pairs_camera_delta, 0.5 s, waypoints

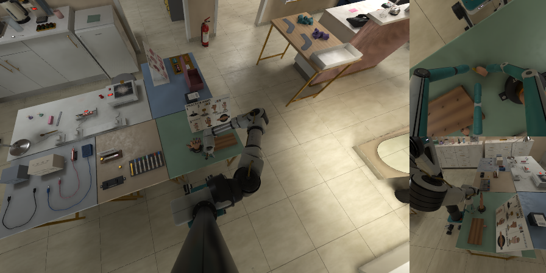R 31 161 1222, 1 40 92, -75 -61 27, 37, tips 0 -25 199, 22 13 200, -22 13 199. Base. Camera 1234, 0 -40 -92

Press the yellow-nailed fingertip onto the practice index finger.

position x=+1 y=+6 z=+16 rotation rx=+0.0 ry=+0.0 rz=-0.1 grip=+1 thumb thumb_x=+0 thumb_y=+0 thumb_z=+0 index index_x=+0 index_y=-1 index_z=+0 middle middle_x=+0 middle_y=+0 middle_z=+0 | base forward=+0 left=+0 turn_left=+0.0
